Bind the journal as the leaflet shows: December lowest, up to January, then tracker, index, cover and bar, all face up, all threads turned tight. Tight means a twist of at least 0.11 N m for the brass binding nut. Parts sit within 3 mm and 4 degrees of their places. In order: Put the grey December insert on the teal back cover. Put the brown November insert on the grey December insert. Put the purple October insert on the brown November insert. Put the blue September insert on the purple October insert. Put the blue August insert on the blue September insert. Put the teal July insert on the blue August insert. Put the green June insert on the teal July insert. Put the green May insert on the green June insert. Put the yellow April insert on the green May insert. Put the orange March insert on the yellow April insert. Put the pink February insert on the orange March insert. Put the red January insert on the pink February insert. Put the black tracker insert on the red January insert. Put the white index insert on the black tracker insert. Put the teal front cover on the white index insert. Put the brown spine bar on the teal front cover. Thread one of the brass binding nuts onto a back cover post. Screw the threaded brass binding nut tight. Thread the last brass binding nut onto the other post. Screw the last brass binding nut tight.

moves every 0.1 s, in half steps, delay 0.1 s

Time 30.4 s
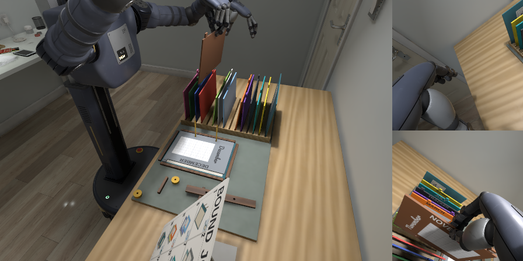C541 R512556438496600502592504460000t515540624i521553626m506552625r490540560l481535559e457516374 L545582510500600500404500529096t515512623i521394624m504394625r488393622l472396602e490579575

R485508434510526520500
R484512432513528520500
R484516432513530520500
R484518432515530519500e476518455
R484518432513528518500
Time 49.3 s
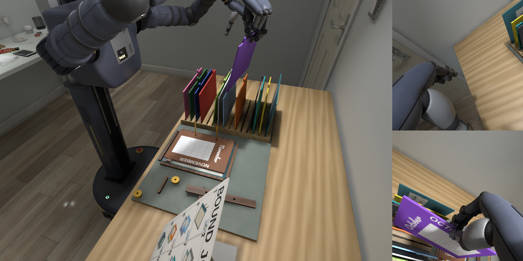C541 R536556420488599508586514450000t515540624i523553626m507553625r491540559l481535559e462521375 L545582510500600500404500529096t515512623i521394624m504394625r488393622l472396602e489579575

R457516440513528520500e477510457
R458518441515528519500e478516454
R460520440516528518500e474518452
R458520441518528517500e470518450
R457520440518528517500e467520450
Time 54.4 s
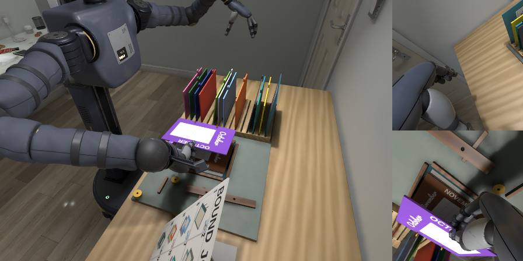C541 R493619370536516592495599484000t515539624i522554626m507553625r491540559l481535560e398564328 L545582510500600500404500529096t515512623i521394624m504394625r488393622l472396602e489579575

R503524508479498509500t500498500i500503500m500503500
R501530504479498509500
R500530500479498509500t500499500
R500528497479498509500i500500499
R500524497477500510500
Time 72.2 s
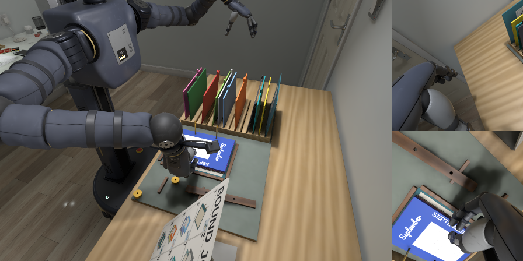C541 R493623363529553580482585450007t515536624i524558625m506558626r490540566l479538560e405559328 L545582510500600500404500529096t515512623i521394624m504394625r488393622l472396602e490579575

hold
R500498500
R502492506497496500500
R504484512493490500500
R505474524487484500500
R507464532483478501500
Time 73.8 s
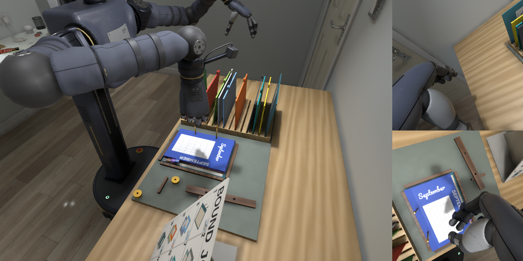C541 R496599385489582556518557420007t515536624i524558625m506558626r490540566l478539560e428544335 L545582510500600500404500529096t515512623i521394624m504394625r488393622l472396602e490579575

R525474546483470491500
R528476544483472491500
R529476545482470489500
R528476547482468489500
R526476548482470489500
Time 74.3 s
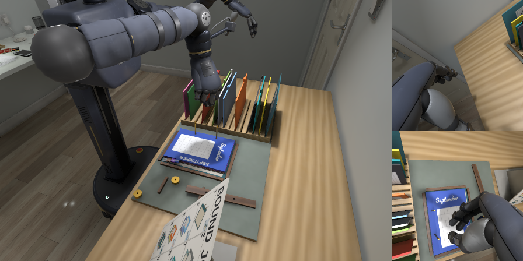C541 R504592398483592535547539421007t515536624i524558625m506558626r490540566l478539560e440536344 L545582510500600500404500529096t515512623i521394624m504394625r488393622l472396602e489579575

R527476545484470489500e533472537
R527480545484470489500
R529484548484470489500
R532492556486470488500
R536504561488470487500
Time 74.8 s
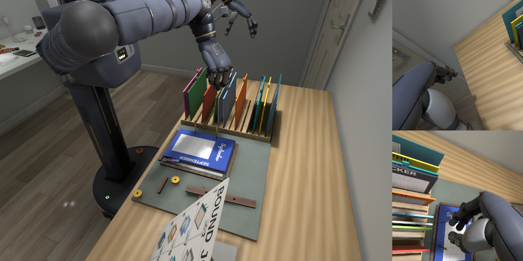C541 R512587410485598515571521433007t515536624i524558625m506558626r490540566l478539560e450530354 L545582510500600500404500529096t515512623i521394624m504394625r488393622l472396602e489578575

R540514565489470486500e538496544
R540520570492468486500e539502545
R540522570494468485500e538508544
R539524568494470485500e535510543
R535524559494476489500
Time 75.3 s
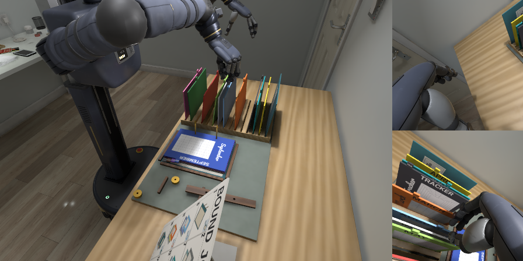C541 R523591427495600503589506456007t515536624i524558625m506558626r490540566l478539560e461530366 L545582510500600500404500529096t515512623i521394624m504394625r488393622l472396602e489578575

R528524549497482492500
R517520532498490494500
R506514515
R501508504
hold
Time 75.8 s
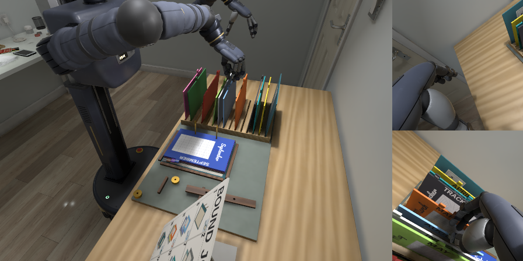C541 R529596437500600500594500466007t515536624i524558625m506558626r490540566l478539560e467533374 L545582510500600500404500529096t515512623i521394624m504394625r488393622l472396602e489579575

hold
hold
R500506500
R500514500500498500500
R500518500
R500518500
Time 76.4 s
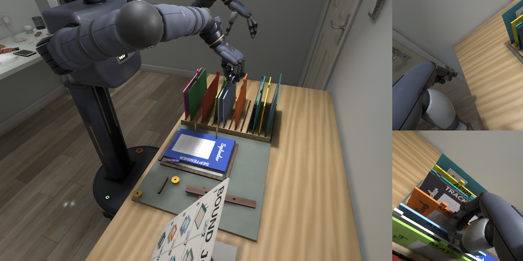C541 R529599437500600500594500467007t515536624i524558625m506558626r490540566l478539560e468534374 L545582510500600500404500529096t515512623i521394624m504394625r488393622l472396602e489579575

R500516500
R500514500
R502512499
R503512498
R503512498
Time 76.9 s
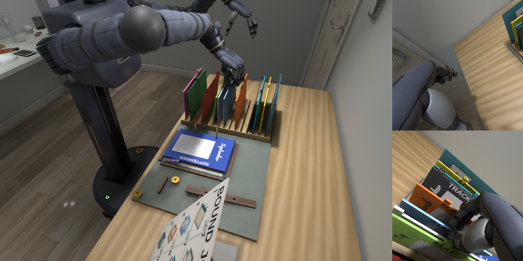C541 R529603437500600500594500467007t515536624i524558625m506558626r490540566l478539560e469536374 L545582510500600500404500529096t515512623i521394624m504394625r488393622l472396602e489579575

R502512499
hold
R498502501
hold
hold
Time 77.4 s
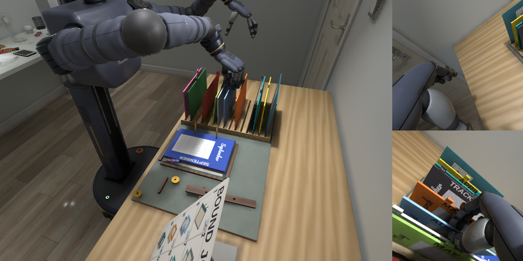C541 R529605437500600500594500467007t515536624i524558625m506558626r490540566l478539560e469538374 L545582510500600500404500529096t515512623i521394624m504394625r488393622l472396602e489579575

Rt500504500i500496500m500495500
Ri500495500
Rt500504500i500495500m500494499
Rt500501500m500498499
Rt502514494i498495497m500493496r500501499l500500499
Rt504528487i497489494m499488493r500500497l501500497
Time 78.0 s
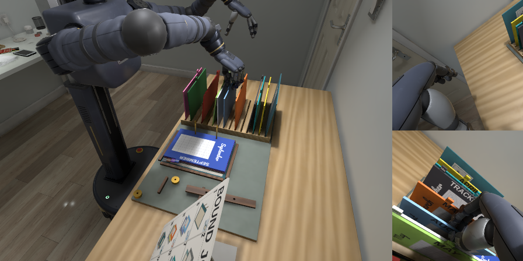C541 R529604437500600500594500467002t515537625i524554626m506554626r490540566l478539560e469538374 L545582510500600500404500529096t515512623i521394624m504394625r488393622l472396602e489579575

Rt505536481i496484492m499484490
Rt505533482r500500497l501501497
Rm499484490r500500497l501501497
Ri495485493
Rr500500497l500500498
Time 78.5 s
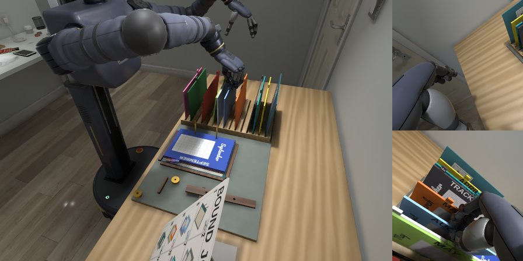C541 R529605437500600500594500467000t515540624i525553625m505553625r490540562l479540556e469538374 L545582510500600500404500529096t515512623i521394624m504394625r488393622l472396602e489579575

Rl502498502
Rm497484491
Rl502498503
Rl501498503
Rl502498503
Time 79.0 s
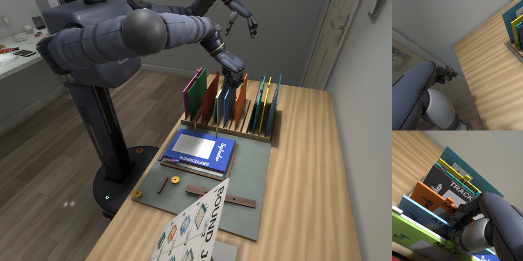C541 R529605437500600500594500467000t516540624i526553625m506553625r490540560l480537557e469538375 L545582510500600500404500529096t515512623i521394624m504394625r488393622l472396602e489579575

Rl502498503
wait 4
R499492498e497492500
R499480498e494484499
R500462500e492478499
R500444500e489472498
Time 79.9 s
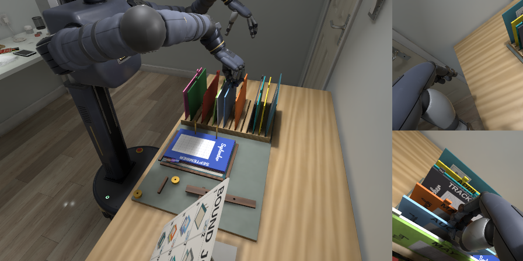C541 R529602436500600500594500467000t516540624i526553625m506553625r490540559l481535560e469536375 L545582510500600500404500529096t515512623i521394624m504394625r488393622l472396602e489578575

R500422500e484464499
R500404500e480458500
R498394501e478454504
R497390500e478454507
R499390498e479456509
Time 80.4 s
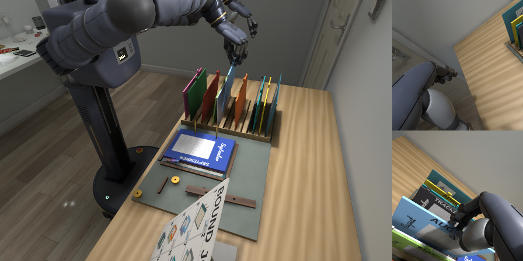C541 R529578437500600500594500467000t516540623i526553625m506554625r490540559l481535560e464526375 L545582510500600500404500529096t515512623i521394624m504394625r488393622l472396602e489579575

R500396497501502502500e480460510
R494414489504506505500
R489436476504512509500
R483466458505518514500
R476492445508524517500
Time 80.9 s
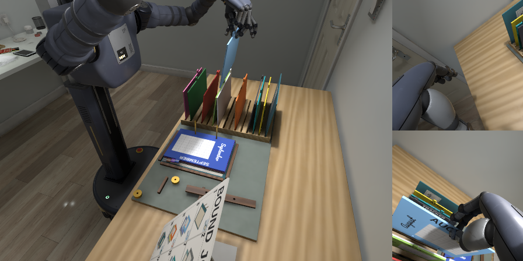C541 R527556433495600503592505461000t516541623i526553625m506554625r490540559l481535560e459517376 L545582510500600500404500529096t515512623i521394624m504394625r488393622l472396602e489579575

R473508438510528520500
R472514436513528520500e482508463
R472516436513528520500
R470516437513528520500
R470518437515528519500
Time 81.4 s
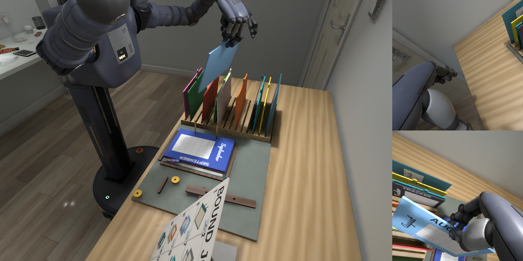C541 R520558419482597515578524443000t516541623i526553625m506554625r490540559l481535560e455519367 L545582510500600500404500529096t515512623i521394624m504394625r488393622l472396602e489578575

R472520436516528518500
R470520435516528515500
R469520436516528515500e465520454
R469518436518528517500
R469516436519528515500
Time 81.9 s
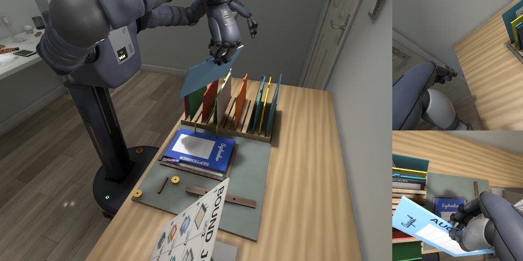C541 R511564401473589537553546429000t516541623i526553625m506554625r490540559l481535560e447525354 L545582510500600500404500529096t515512623i521394624m504394625r488393622l472396602e489579575

R469518436520528513500
R467518437520528510500
R467524437520528510500
R467532437520528510500
R467544437522528509500e441538459
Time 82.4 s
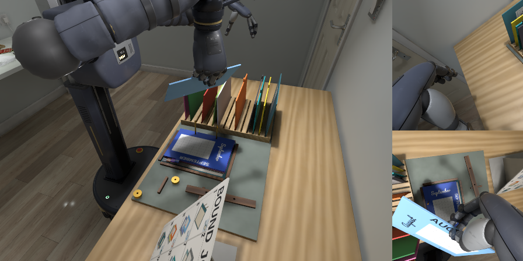C541 R502569384477577560528564429000t516541623i526553625m506554625r490540559l481535560e436534342 L545582510500600500404500529096t515512623i521394624m504394625r488393622l472396602e489579575

R466552435523528507500e437542460
R466550435523528507500e435546464
R466548438524528505500e434544470
R468544444522528503500e436540476
R472542451521528501500e438534482
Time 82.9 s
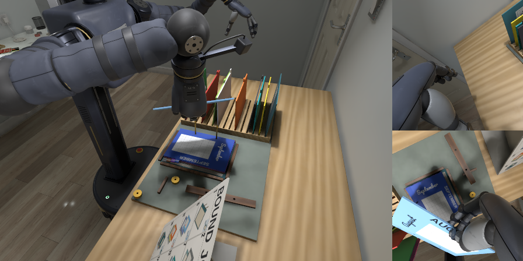C541 R494581368492560580507580440000t516541623i526553625m506554625r490540559l481535560e419545332 L545582510500600500404500529096t515512623i521394624m504394625r488393622l472396602e489578575

R481540465523528500500
R487542480523528500500
R492544493523528497500
R494544499523528497500
R494546499524528495500
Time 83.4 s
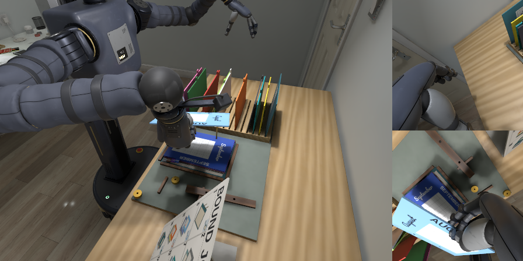C541 R491592362515542590494591459000t516541623i526553625m506554625r490540559l481535560e405554329 L545582510500600500404500529096t515512623i521394624m504394625r488393622l472396602e489579575

R496550498525526493500
R497554500527518492500
R497556500527512492500
R499548498521506494500
R499534498514502495500
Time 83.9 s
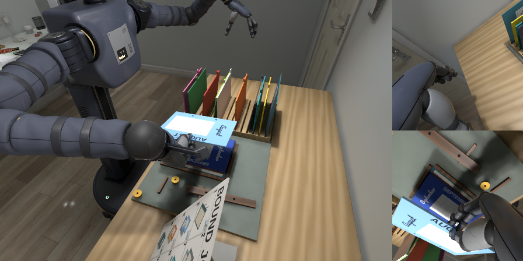C541 R490606362533519593494598482000t516540623i526553625m506554625r490540559l481535560e396561328 L545582510500600500404500529096t515512623i521394624m504394625r488393622l472396602e489579575

R500516500508500497500
R500504500
hold
hold
hold
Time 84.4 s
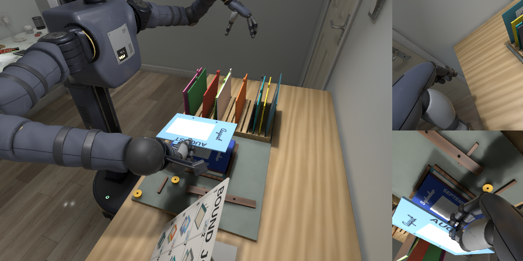C541 R491609362533514593495599487000t516540623i526553625m506554625r490540559l481535560e396562328 L545582510500600500404500529096t515512623i521394624m504394625r488393622l472396602e489579575

R500504507500498503500
R502510516498498504500
R505516524499498506500
R508518527499498506500
R508516524
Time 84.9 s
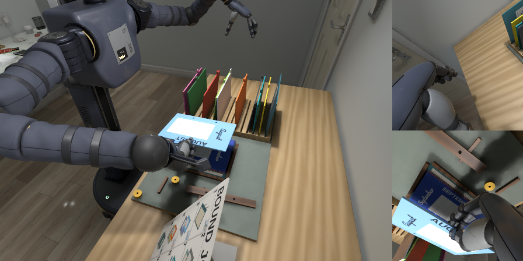C541 R491611365532515594493599486000t516540623i526553625m506554625r490540559l481535560e398562328 L545582510500600500404500529096t515512623i521394624m504394625r488393622l472396602e489579575

R506514518
R503514510
R501516504
R501516502
R500516500
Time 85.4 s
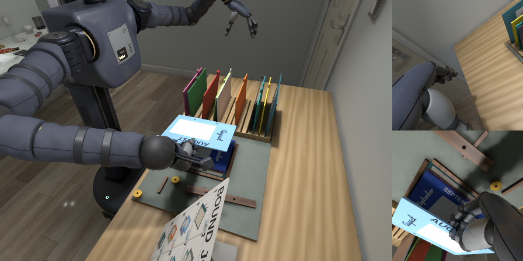C541 R492616369531516594492599486000t516540623i526553625m506554625r490540559l481535560e401563328 L545582510500600500404500529096t515512623i521394624m504394625r488393622l472396602e489579575

R498514501
R498510501e504496499
hold
hold
hold
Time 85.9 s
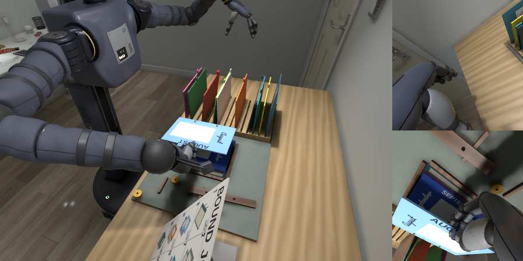C541 R492618369531516594492599486000t516540623i526553625m506554625r490540559l481535560e401563328 L545582510500600500404500529096t515512623i521394624m504394625r488393622l472396602e489578575

R501500502497500502500t502517493i497492497m499491496l500500501
R502500506494500502500t499500500i500499500m500499500l500501500
R502506509490500500500t500499500i500502500m500501500l501500500
R500512507484502502500t500498500i500503500m500503500l501500500
R501520504480502503500i500503499
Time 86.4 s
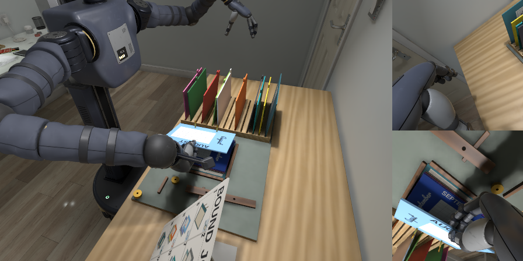C541 R493620370531522593490598480002t515537624i526554625m506555626r490540559l481535560e402563328 L545582510500600500404500529096t515512623i521394624m504394625r488393622l472396602e489578575

R502526503475502504500i500502500
R501528502475502504500
R499526498476502505500
R498522497478500507500
R498520494479500509500
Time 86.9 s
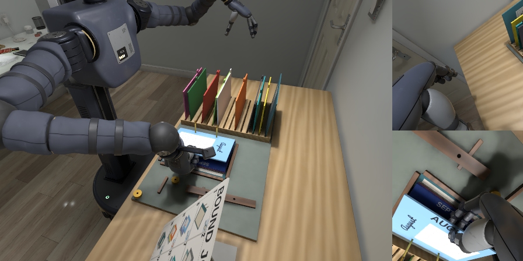C541 R493627370531543585486590460005t515537624i527557625m506557626r490540559l481535560e404562328 L545582510500600500404500529096t515512623i521394624m504394625r488393622l472396602e489578575

R496516491483500508500
R495510486488500504500
R494504482
R491498479
R493480480
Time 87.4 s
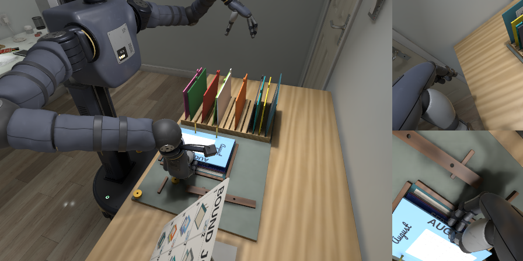C541 R492631366529553580482585450005t515537624i527557625m506557626r490540559l481535560e406561328 L545582510500600500404500529096t515512623i521394624m504394625r488393622l472396602e489578575

R495462486i499500500m500501499r500500502l500501500
R497460492t500499500i498501500r500500504l499502499
R498466497r500500504l499503499
R499480498r500501503
Ri499500500r500500502
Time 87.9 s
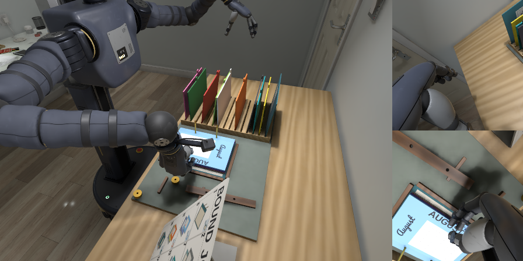C541 R490622364529553580482585450007t515536624i525558625m506558625r490540563l479537559e402560328 L545582510500600500404500529096t515512623i521394624m504394625r488393622l472396602e489578575

Rr500500502l500501501
Rr500500502
R501500502
R502494506497496500500l500501500e508490501
R504486512493490500500
R508474524488484501500
R510464533481478502500
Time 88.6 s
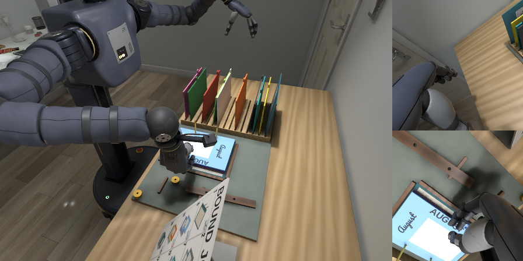C541 R491621365526555579484584447007t515536624i524558625m506558625r490540566l479539559e403558328 L545582510500600500404500529096t515512623i521394624m504394625r488393622l472396602e489578576

R513456538478472501500
R514456542478470501500
R513456543478470501500
R514454542478472501500e548466514
R514454542478472501500e552460518
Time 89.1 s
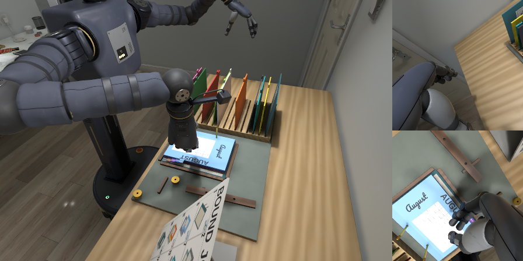C541 R493610375507570572498572430007t515536624i524558625m506558625r490540566l479539559e415553330 L545582510500600500404500529096t515512623i521394624m504394625r488393622l472396602e489578576

R513456543480470503500e551462521
R517458542480470500500e551462524
R521462541480472497500
R532466539481472495500
R541472537482470493500
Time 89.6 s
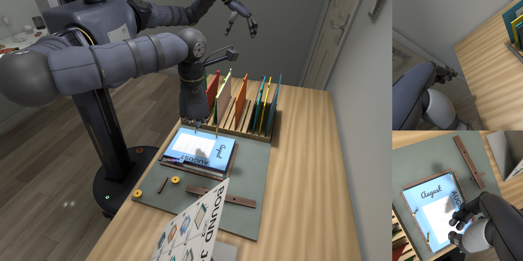C541 R497599385489582556518557420007t515536624i524558625m506558625r490540566l479539559e429542336 L545582510500600500404500529096t515512623i521394624m504394625r488393622l472396602e490579575

R549474538483470491500
R552476538483470491500
R552476536483470491500
R552476536482470489500
R551476537483470488500
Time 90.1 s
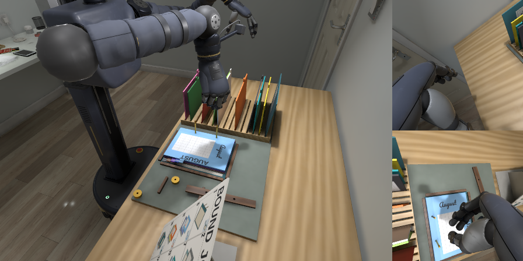C541 R510593394482591537545541420007t515536624i524558625m506558625r490540566l479539559e443536346 L545582510500600500404500529096t515512623i521394624m504394625r488393622l472396602e490579575

R551478537483470488500
R551480537483472488500e537476545
R555482539483472488500
R561490544486470488500
R568504549489468488500
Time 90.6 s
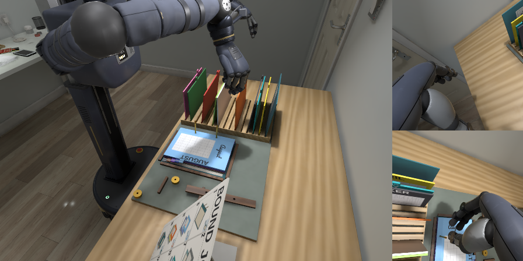C541 R524587404485597517569522431007t515536624i524558625m506558625r490540566l479539559e454531358 L545582510500600500404500529096t515512623i521394624m504394625r488393622l472396602e489578575

R576512553490468487500
R580516555491468484500
R579518558492470483500e541516554
R575520556494470485500e538518554
R565520549496476488500e534522547
